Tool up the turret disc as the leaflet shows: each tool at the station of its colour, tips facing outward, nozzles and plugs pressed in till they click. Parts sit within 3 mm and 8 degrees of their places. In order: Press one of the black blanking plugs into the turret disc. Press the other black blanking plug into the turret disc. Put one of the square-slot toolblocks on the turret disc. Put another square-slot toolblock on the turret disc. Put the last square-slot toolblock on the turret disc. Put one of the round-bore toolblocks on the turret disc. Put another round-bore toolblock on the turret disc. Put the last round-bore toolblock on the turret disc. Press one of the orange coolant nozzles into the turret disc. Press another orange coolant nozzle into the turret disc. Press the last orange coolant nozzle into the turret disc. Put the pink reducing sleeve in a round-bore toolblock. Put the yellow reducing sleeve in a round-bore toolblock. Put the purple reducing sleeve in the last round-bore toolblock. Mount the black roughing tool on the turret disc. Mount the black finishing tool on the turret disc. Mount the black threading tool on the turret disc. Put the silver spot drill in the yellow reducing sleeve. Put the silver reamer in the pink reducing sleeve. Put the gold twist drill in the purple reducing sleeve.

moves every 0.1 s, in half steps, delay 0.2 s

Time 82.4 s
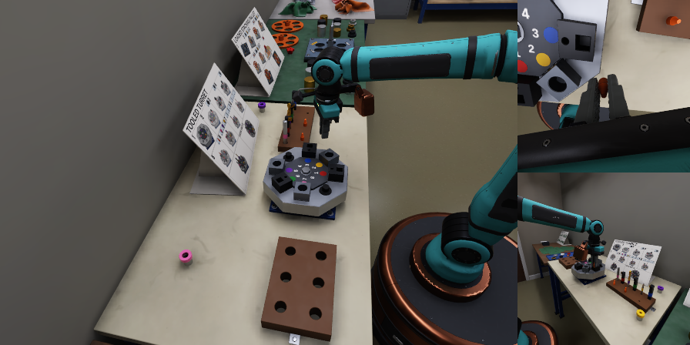C544 R541657452500600501484499599012

R508496373498482502500
R505508400498486501500
R504520439
R503524470498496499500
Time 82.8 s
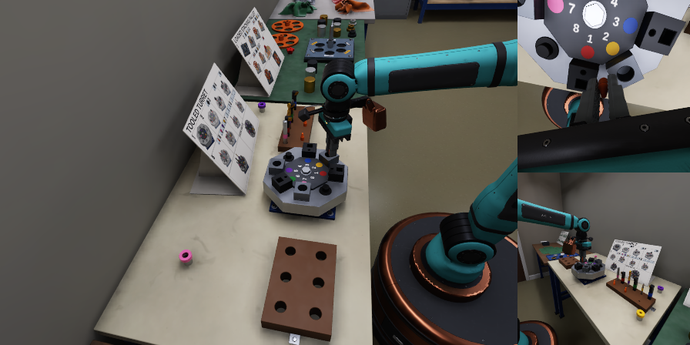C544 R542654428500600501473499596012

R501518490
hold
hold
hold
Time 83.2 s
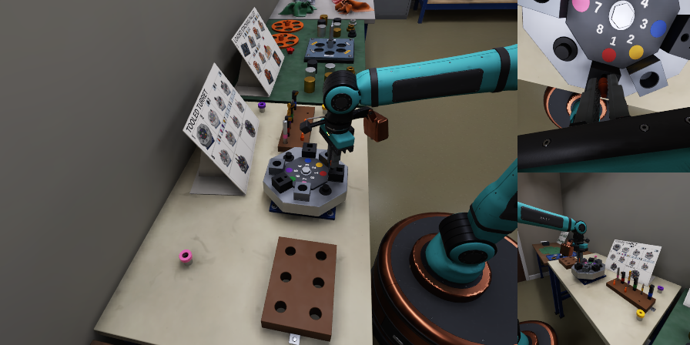C544 R542658422500600500471500596012

R502498501
hold
R503500503
hold
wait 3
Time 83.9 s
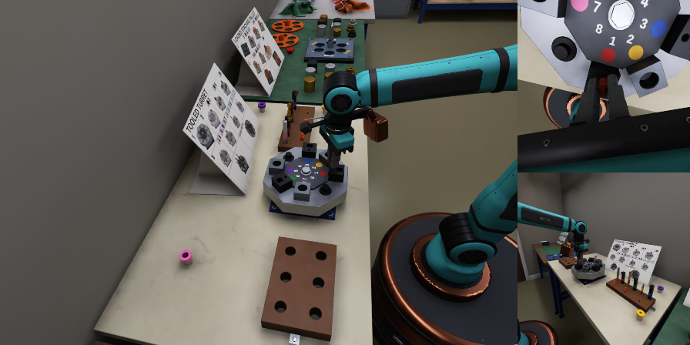C544 R543659422500600500470500596012

R500502500
R500508500
R500512500
R502512501
R502510501
R502510501
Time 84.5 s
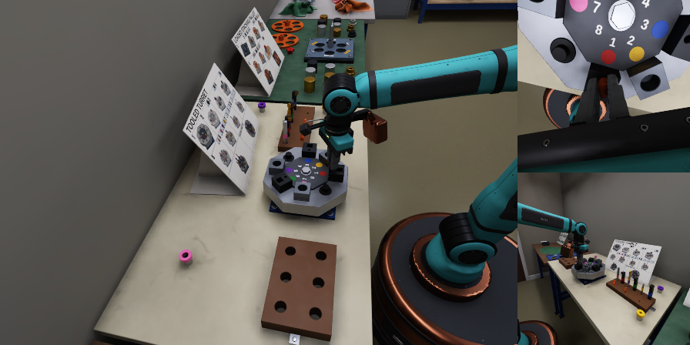C544 R542660422500600500470500596012

R502512501
R502514501
R502516501
R502516501
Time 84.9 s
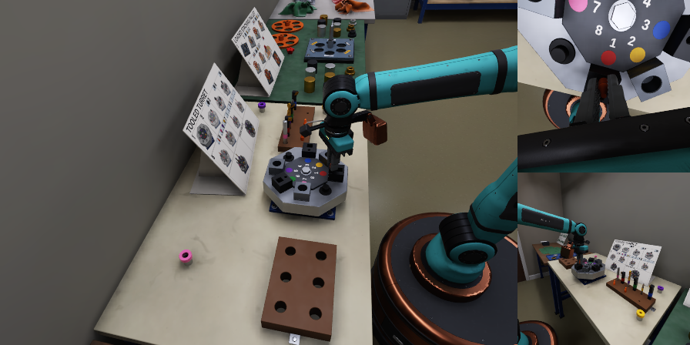C544 R542661422500600500470500596012

R502516501
R502498501
hold
hold
hold
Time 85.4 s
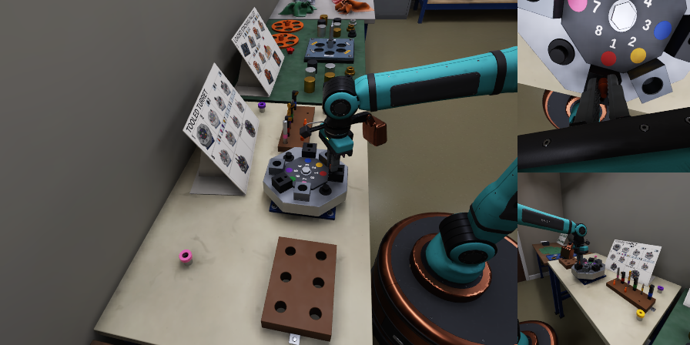C544 R542662422500600500470500596012

hold
hold
R502496501
hold
R502494501
hold
hold
R502498501
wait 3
R502498501500500500515
R502498501500500500513
hold
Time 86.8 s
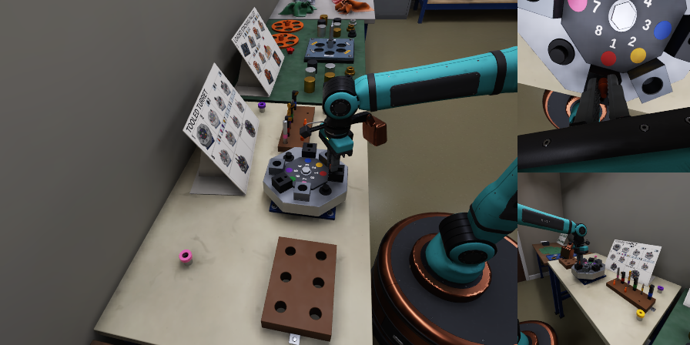C544 R542662422500600500471500596012

hold
R503492499
R503476499
R501458502
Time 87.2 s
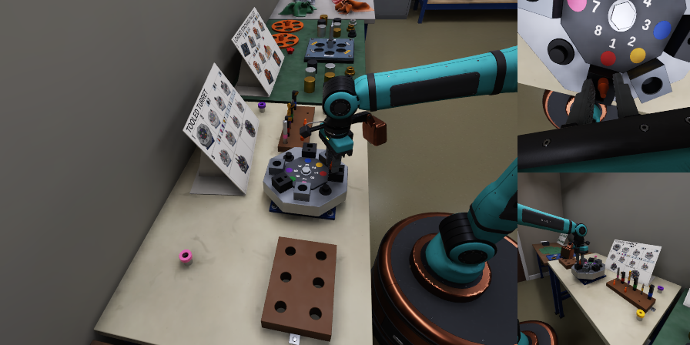C544 R542662422500600500471500596025

R498440512
R496436532500506500505
R492450573500512500500
R488474609500520500500
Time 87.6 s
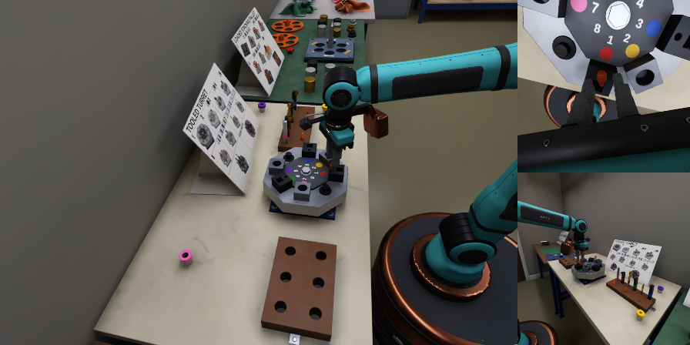C544 R542654424500600500471500596027

R485496637500524500500
R485514647502526500500
R486524650502526500500
R485532652502526500500
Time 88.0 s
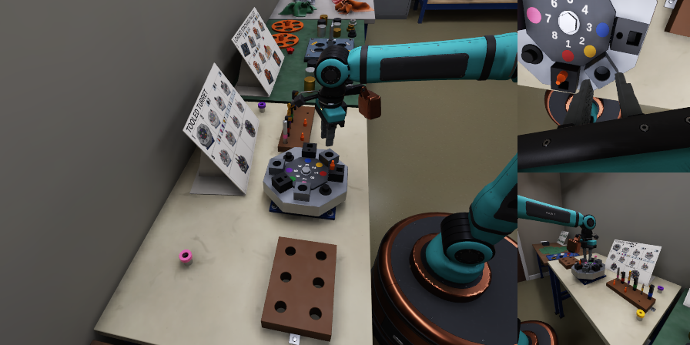C544 R540650442500600499482501598030

R484536651502526500500
R484542649502526500500
R484544647502526500500
R485548646502526500500
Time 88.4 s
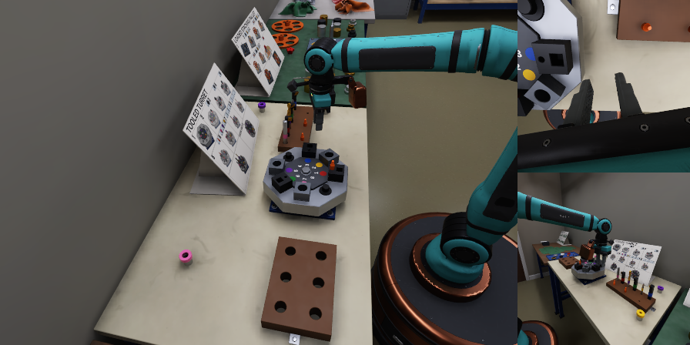C544 R537656469500600499498501600030

R485552643502526500500
R486554631502524500500
R489554612502520500500
R493550584502514500500
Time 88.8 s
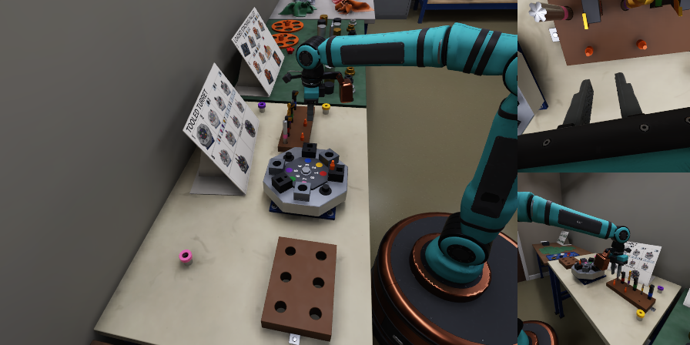C544 R534665495500600499513501599030

R497542549502508500500
R498530521
R499516504
R500506500
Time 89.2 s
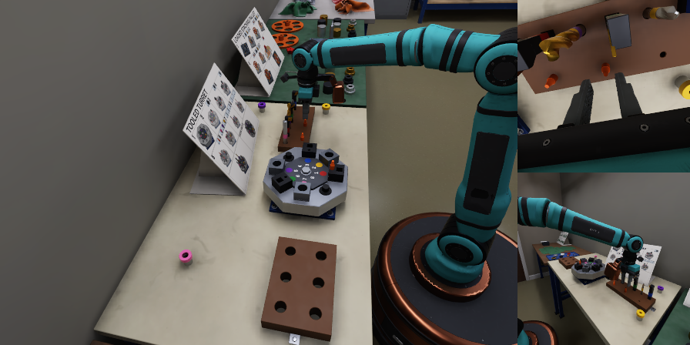C544 R532673509500600499521501598030

hold
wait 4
R501496496
hold
hold
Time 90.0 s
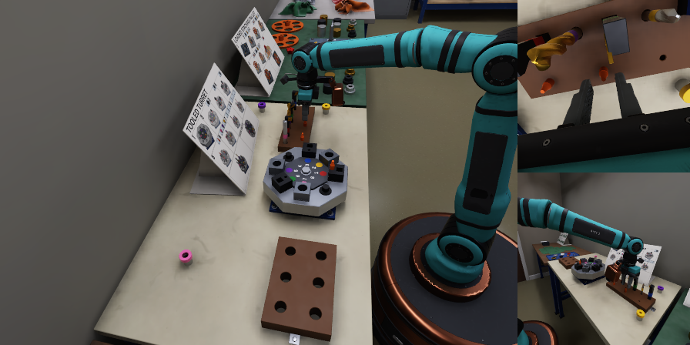C544 R532675509500600500521500598030

hold
R502512498
R502528498
R502542500
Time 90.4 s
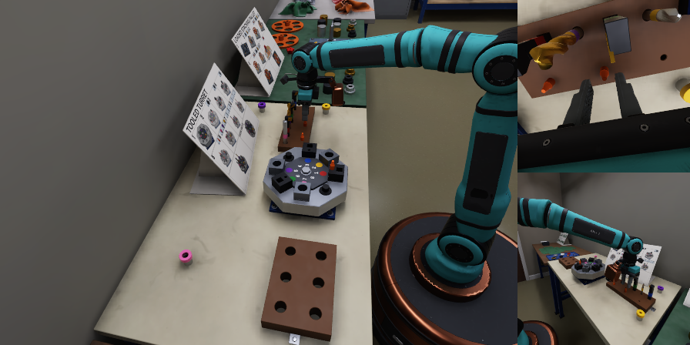C544 R532675509500600500521500598030

R502546500
R502534500
R502522498500502500470
hold
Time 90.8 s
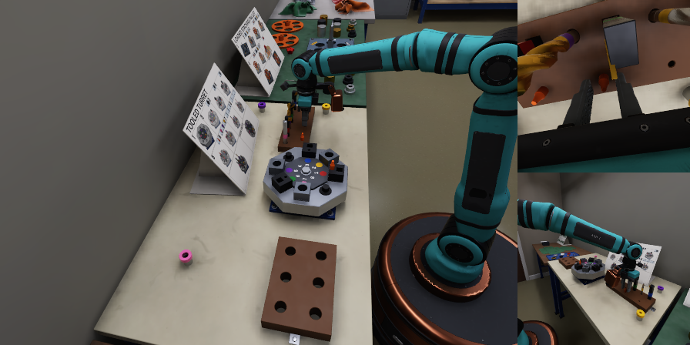C544 R532682509500600500521500598030

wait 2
R502496498
R502484498
R500466492
R499442467502496502500
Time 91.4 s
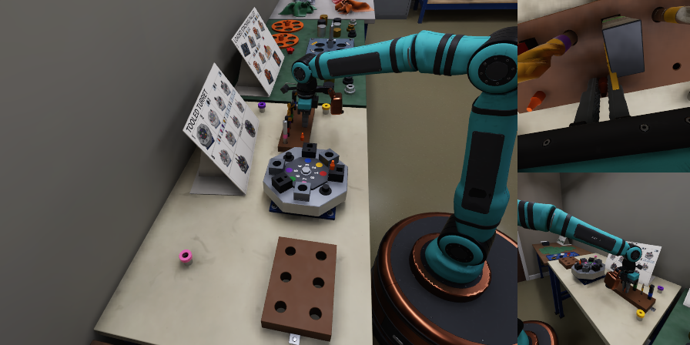C544 R532684509500600500522500597012

R498426437502492500500
R497420402500488500500
R494422381500486500500
R493430365498484500500
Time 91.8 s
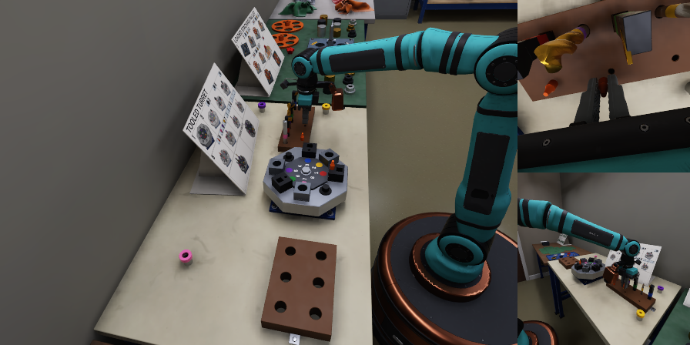C544 R532676504500600501520499598012

R493436359498484500500
R494444355498482500500
R493450354498482500500
R493456354498482500500
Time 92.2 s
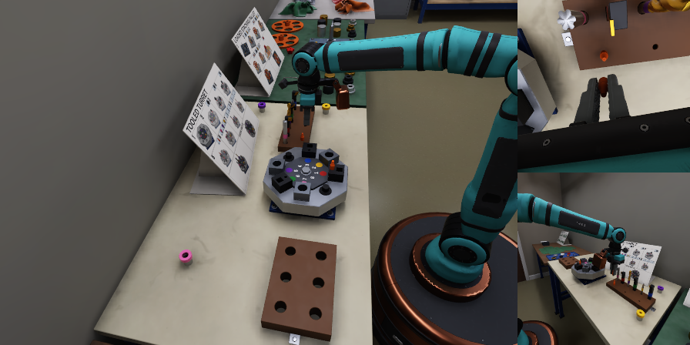C544 R530664482500600501512499599012

R491464360498484500500
R494480380498486500500
R497494406498488500500
R498512442
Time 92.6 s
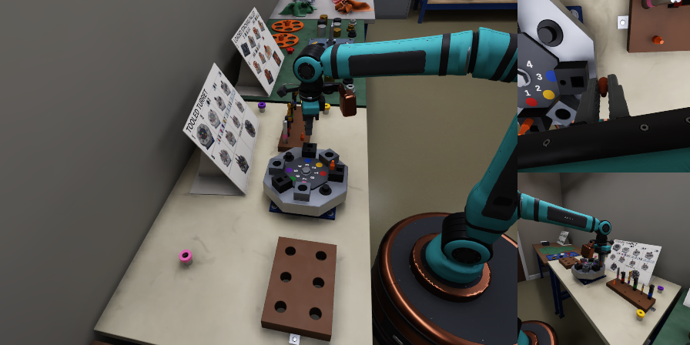C544 R529656457500600501501499600012

R499520472
R500518492
R502508498
hold
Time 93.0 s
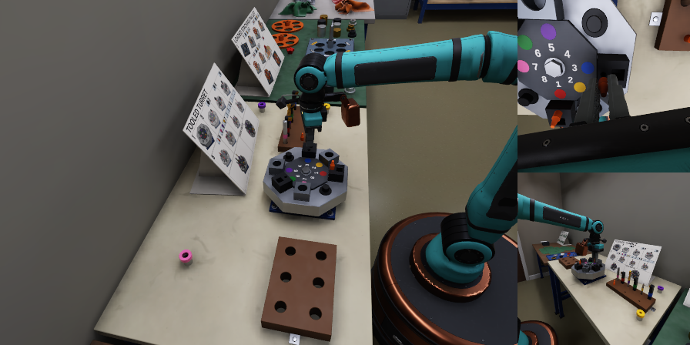C544 R528657445500600500496500600012

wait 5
R502498500
hold
hold
R502500500
R502506500
R502510500
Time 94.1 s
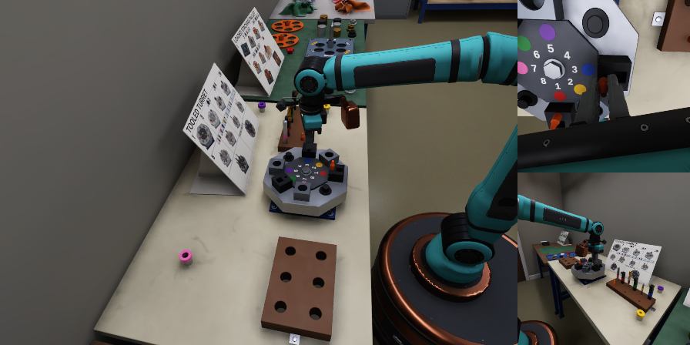C544 R528658445500600500496500600012

R502512500
R502510500
R502510500
R502512500
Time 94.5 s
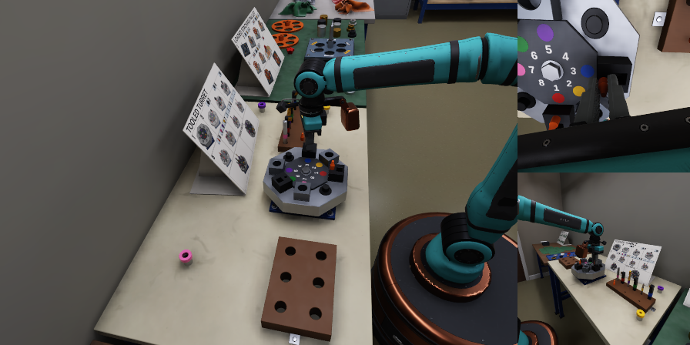C544 R528660445500600500496500600012

R502514500
R502516500
R502516500
R502516500
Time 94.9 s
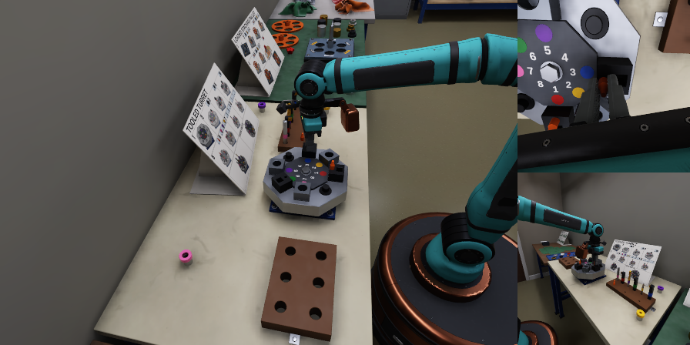C544 R528661445500600500496500600012

R502498500
hold
hold
hold
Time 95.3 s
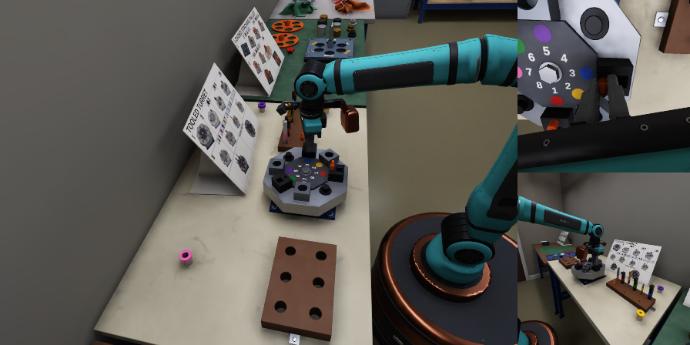C544 R528662445500600500496500600012

hold
hold
R502496500
hold
R502494500
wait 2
R502496500502500500515
R502496498502500500513
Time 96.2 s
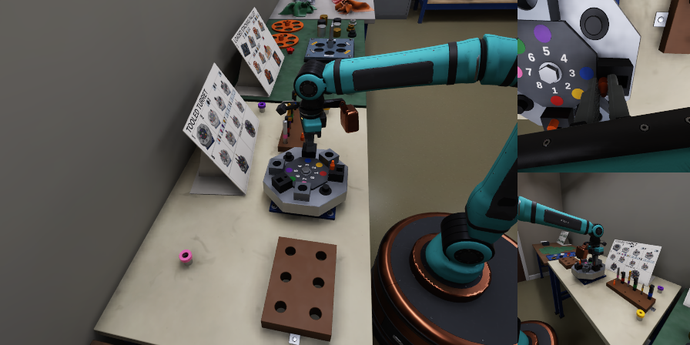C544 R528662445500600500496500600012

R502496498
hold
R502490500
R502474500
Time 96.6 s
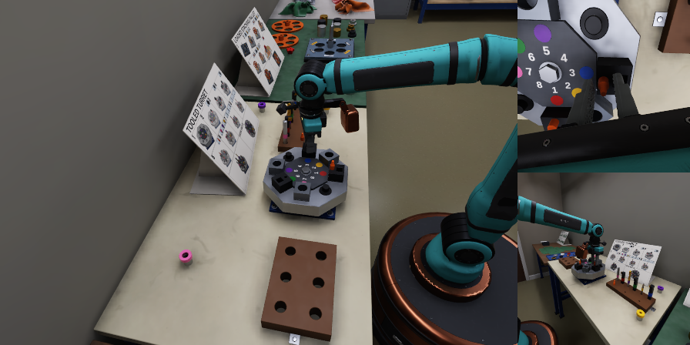C544 R528661445500600501496499600025

R502454504
R502434512500502502500
R501440536500506502505
R499466572500514500500
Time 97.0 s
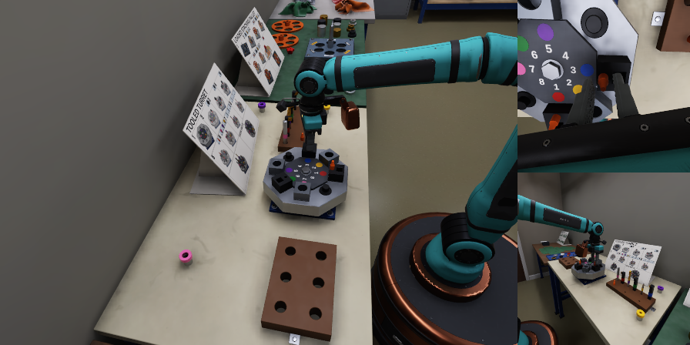C544 R528658445500600501496499600025

R499506604500520500500
R499538626500522500500
R500562630500524500500
R502578628500524500500
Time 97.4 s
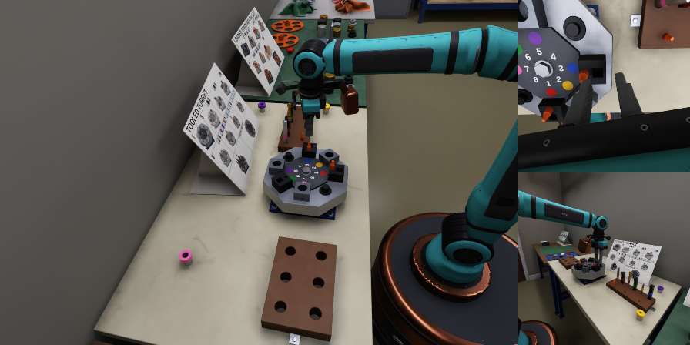C544 R528651456500600500503500600030

R501584612502520500500
R501582593502516500500
R501568563502512500500
R501552535
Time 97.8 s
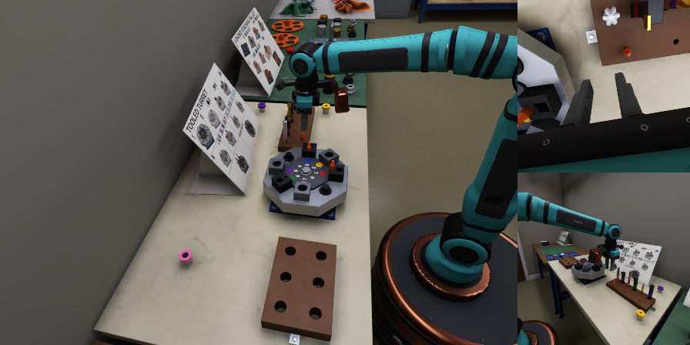C544 R527664478500600499517501599030

R502532512
R502516502
hold
hold
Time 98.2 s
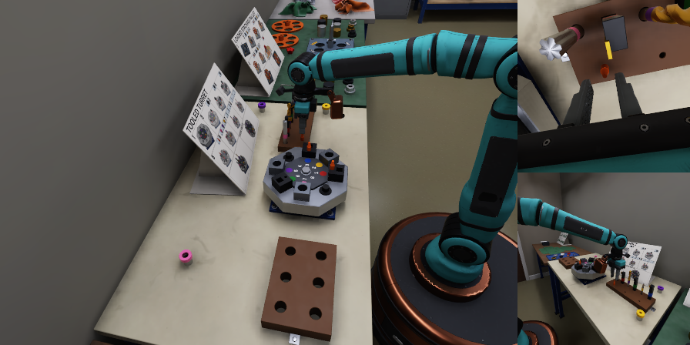C544 R527674487500600500522500598030

hold
R500512500
R500526500
R500542500
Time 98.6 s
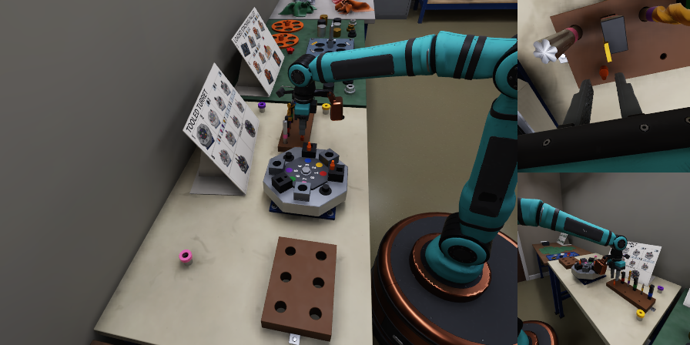C544 R527675487500600500522500598030

R500546500
R502536498
R502522498500500500470
hold
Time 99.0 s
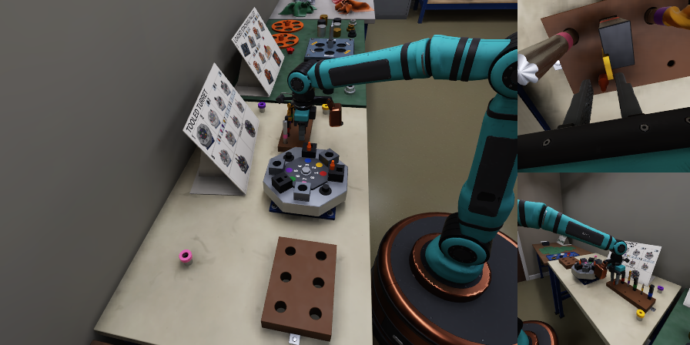C544 R527683487500600500522500598030

hold
hold
R502496500
R502482500
R501464496
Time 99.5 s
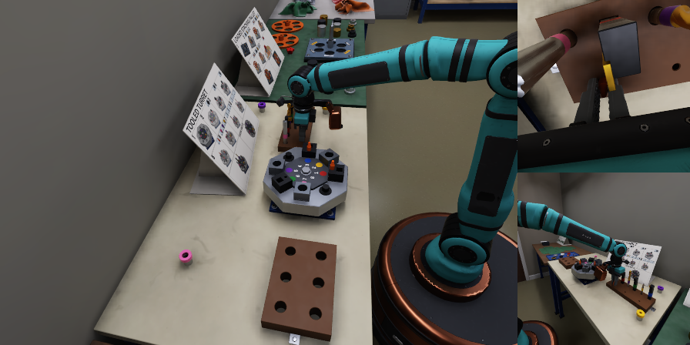C544 R527684487500600500522500598012

R495432477500496502500
R489410453500490502500
R481402420500484500500
R473410397500478500500
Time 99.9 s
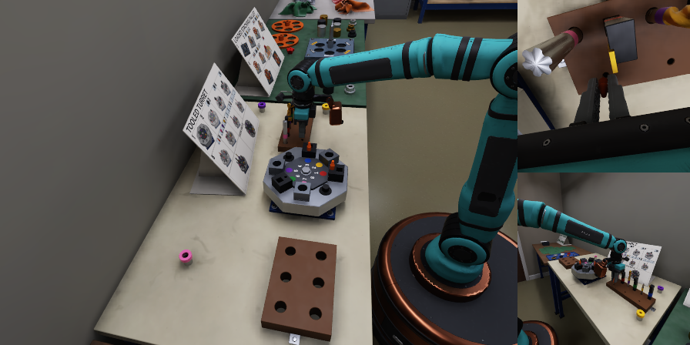C544 R527677485500600500521500598012

R469422378500474500500
R466434369500472500500
R465446363498472500500
R464454360498472500500
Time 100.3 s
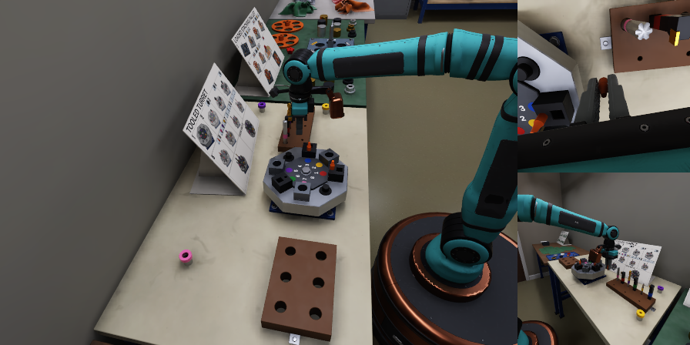C544 R522662467500600501508499600012

R464462358498470500500
R464470357498470500500
R462482359498470500500
R464492365498470502500
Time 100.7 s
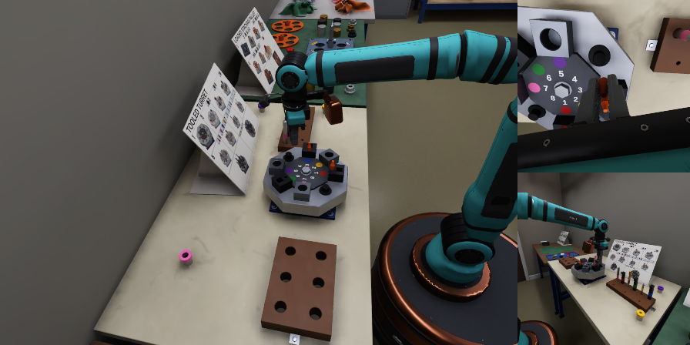C544 R515654443500600501490499600012

R470508386498474502500
R478520411498480502500
R487530447
R495530476
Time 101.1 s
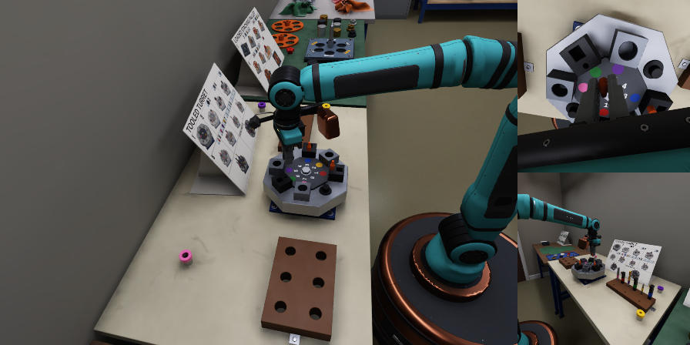C544 R509654419500600501472499596012

R500520492500498500500
R502508499
hold
hold
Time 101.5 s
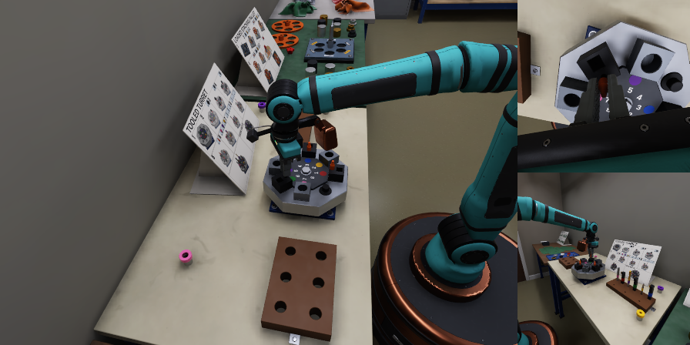C544 R508658416500600500470500595012

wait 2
R502500501
R502504501
R502508501
R500512500
R500512500
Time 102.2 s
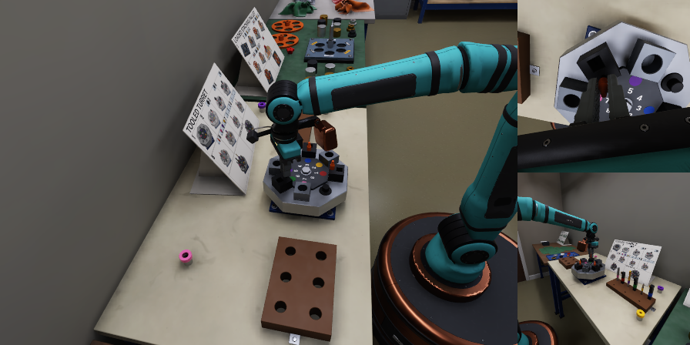C544 R508659416500600501470500595012

R502512501
R502512501
R502514501
R502514501
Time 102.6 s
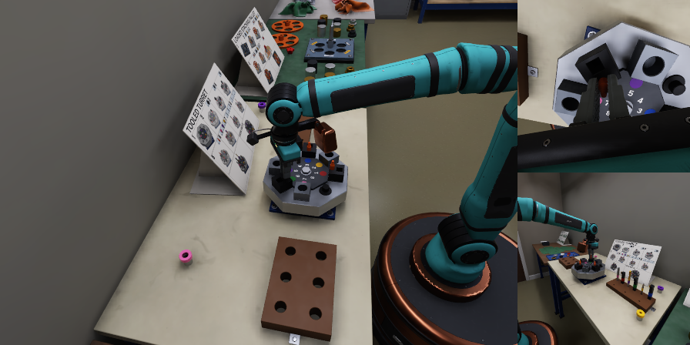C544 R508660416500600501470499595012

R502516501
R502514501
R502498501
hold
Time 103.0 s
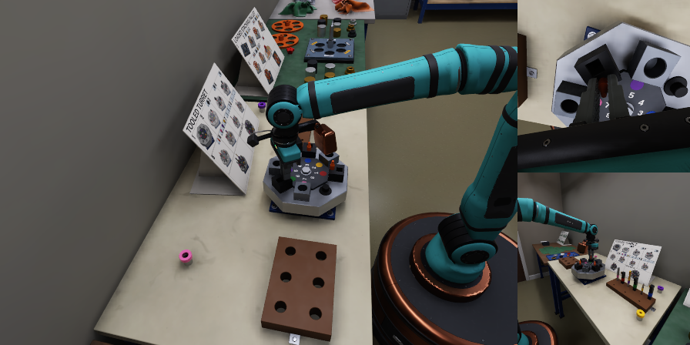C544 R508662416500600500470499595012

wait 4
R502496501
R502494501
hold
hold
R502494501500500500514
R502494501500500500513
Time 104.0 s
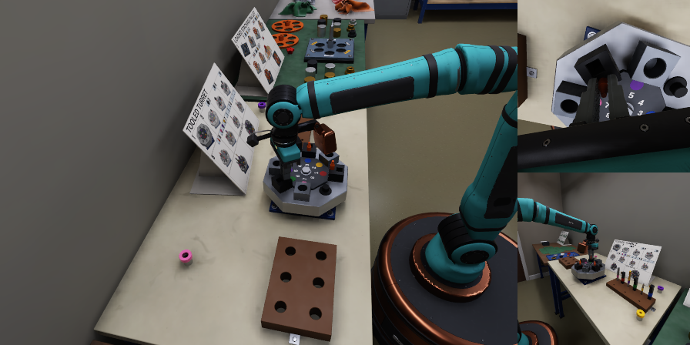C544 R508662416500600500470500595012

hold
hold
R503490499
R503474499
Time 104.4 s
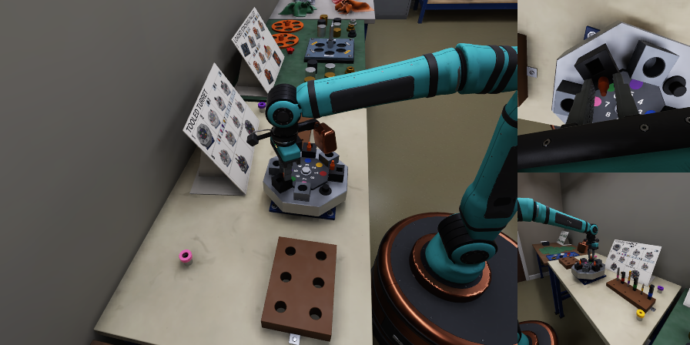C544 R508661416500600500470500595025

R499458497
R492448493
R471454478500496500527
R438472456500492500500
